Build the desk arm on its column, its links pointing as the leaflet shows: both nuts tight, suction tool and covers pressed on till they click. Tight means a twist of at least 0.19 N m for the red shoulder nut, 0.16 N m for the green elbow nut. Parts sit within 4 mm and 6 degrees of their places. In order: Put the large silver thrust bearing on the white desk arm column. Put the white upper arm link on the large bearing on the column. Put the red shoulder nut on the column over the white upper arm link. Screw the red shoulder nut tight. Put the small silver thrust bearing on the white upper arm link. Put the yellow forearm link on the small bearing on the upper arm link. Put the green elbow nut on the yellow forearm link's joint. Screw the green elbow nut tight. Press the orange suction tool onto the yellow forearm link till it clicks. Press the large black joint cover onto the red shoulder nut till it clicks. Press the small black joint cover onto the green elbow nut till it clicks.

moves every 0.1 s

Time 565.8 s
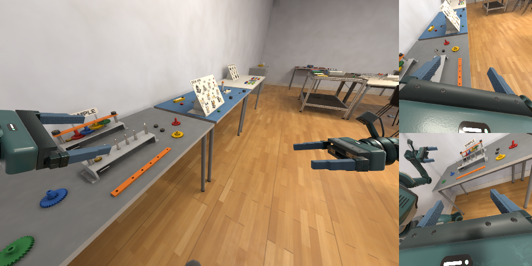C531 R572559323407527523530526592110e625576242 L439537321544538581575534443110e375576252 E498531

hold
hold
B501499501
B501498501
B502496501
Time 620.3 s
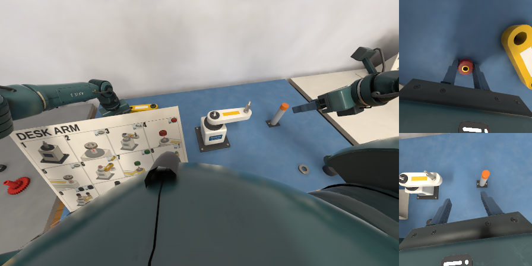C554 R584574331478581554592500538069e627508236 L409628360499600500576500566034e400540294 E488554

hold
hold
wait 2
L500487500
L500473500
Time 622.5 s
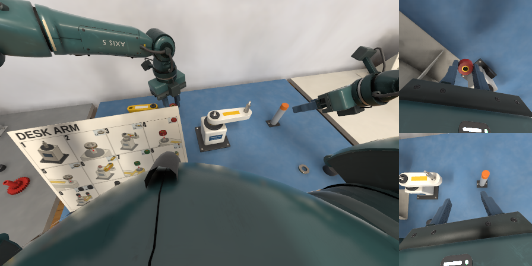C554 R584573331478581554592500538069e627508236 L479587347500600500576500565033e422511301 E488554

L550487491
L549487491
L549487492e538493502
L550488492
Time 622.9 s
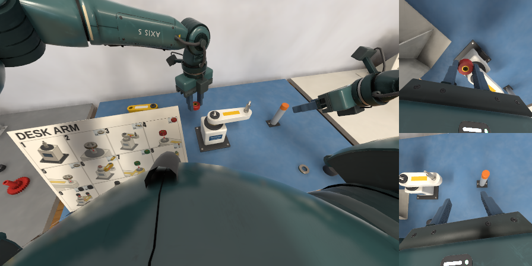C554 R584573331478581554592500538069e627508236 L501581343500600500576500565033e438508302 E488554

L546492492501500500500
L539497494
L525504496
L512510498
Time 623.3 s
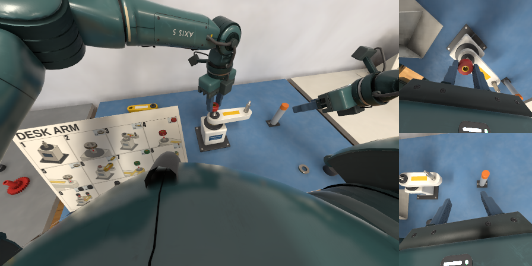C554 R584573331478581554592500538069e627508236 L515581340500600501576500565033e452509302 E488554

L503508500
hold
hold
L501502501
L502504502
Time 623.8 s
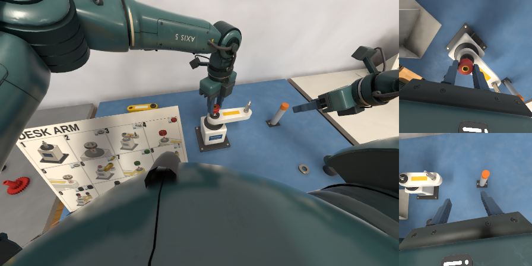C554 R584573331478581554592500538069e627508236 L515583340500600501576499565033e453511303 E488554

L502505501
L500505500
L499505500
L500506500
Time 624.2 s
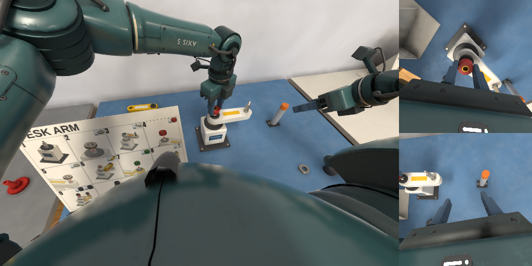C554 R584573331478581554592500538069e627508236 L516585341500600501576500565033e453512303 E488554

L500506500
L500506500
hold
L499502500
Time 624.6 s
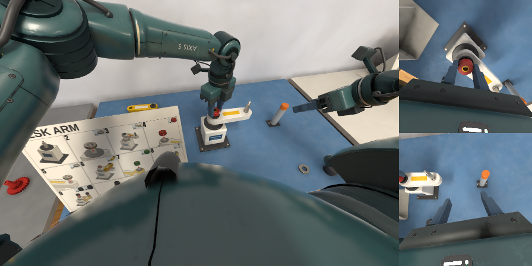C554 R584573331478581554592500538069e627508236 L516588341500600501576500565033e454513303 E488554

hold
hold
L499500499500522501500
L499500499500544501500
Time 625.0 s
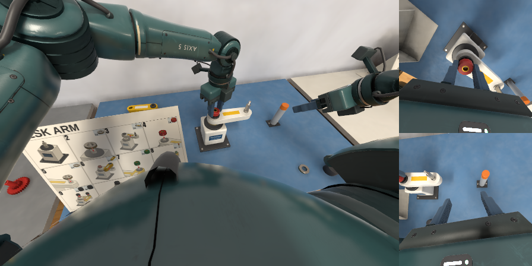C554 R584573331478581554592500538069e627508236 L516588341500600501583499555033e453514303 E488554

L499500499499551501500
L499500500499552501500
L499501500499552501500
L499501500500552501500
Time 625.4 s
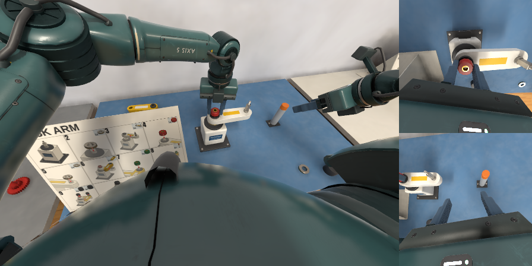C554 R584573331478581554592500538069e627508236 L516588341501600501598499481033e452517304 E488554

L499501500500552502500
L500501500500551502500
L500501500500552502500
L500501500500552502500
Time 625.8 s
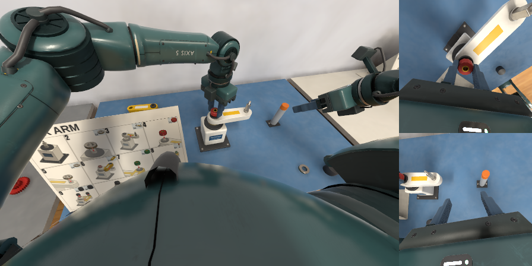C554 R584573331478581554592500538069e627508236 L516588341501600501564500423033e451520305 E488554

L500501500500551501500
L500501499500551501500
L500501499500552501500
L500501499500552501500
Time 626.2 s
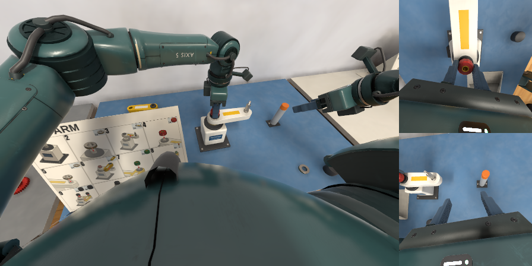C554 R584573331478581554592500538069e627508236 L516588341500600500492500400033e450523305 E488554

L500501499500552501500
L501501499500552501500
L501501499500552501500
L501501499500552501500
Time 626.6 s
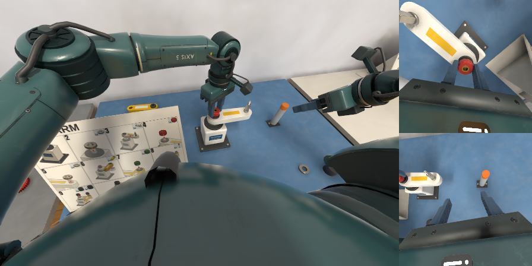C554 R584573331478581554592500538069e627508236 L516588341500600501418500443033e450525306 E488554

L500501499500551500500e500501501
L500501498500551501500
L500501498500552501500
L500501498499552501500
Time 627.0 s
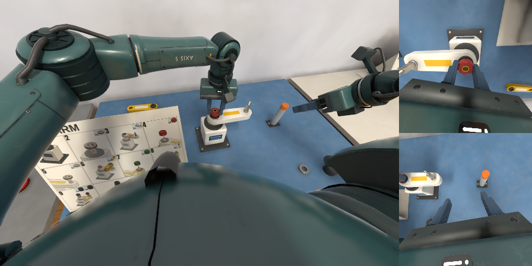C554 R584573331478581554592500538069e627508236 L516588341500600502401500516033e449526306 E488554

L500501498499552501500
L500501498499548501500
L500501498499530502500
L500501498499511502500
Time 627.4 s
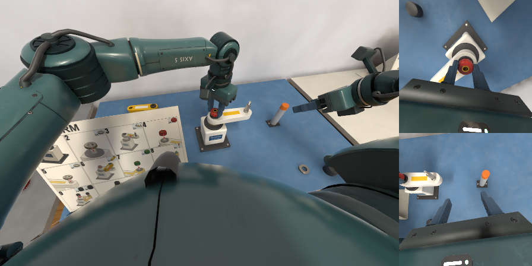C554 R584573331478581554592500538069e627508236 L516588341501600501429500570033e449527306 E488554

L500500498500502501500
hold
hold
L500500500500500500500
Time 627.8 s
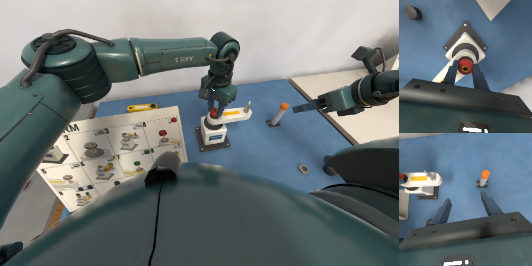C554 R584573331478581554592500538069e627508236 L516588341501600501432500574033e449527306 E488554

hold
hold
hold
L500500499500498501514
L500500498500494501511
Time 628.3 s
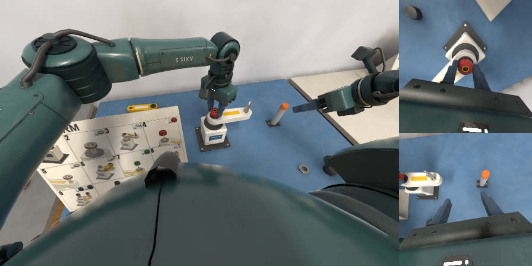C554 R584573331478581554592500538069e627508236 L516588341500600501432500573035e449527306 E488554

L500500498500476500500
L500500500500457500500
L500500501500448500500
L500500500501446500500
